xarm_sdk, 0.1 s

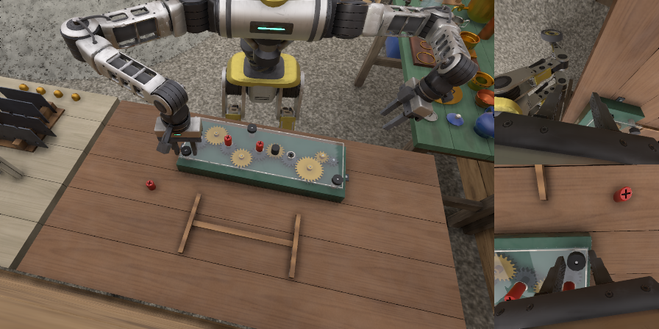R 390 -227 921, 0 -1 -100, 4 -100 1, 40. L 257 372 946, -3 -37 -93, 100 -9 0, 48. Base. Camera 809 -50 1559, -51 0 -86, -4 100 2
right.set_servo_cartesian([390.0, -227.3, 920.8, 179.7, -0.1, 2.5])
right.set_gripper_position(309)
left.set_servo_cartesian([257.1, 371.8, 946.2, 179.9, 21.9, 85.0])
left.set_gripper_position(372)
base.move(0.0, 0.0, 0.0)

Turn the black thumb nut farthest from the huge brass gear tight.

right.set_servo_cartesian([389.7, -227.0, 921.0, 179.8, 0.1, 28.5])
left.set_servo_cartesian([257.2, 371.8, 946.7, 179.9, 21.9, 85.0])
base.move(-0.2, 0.0, 0.0)
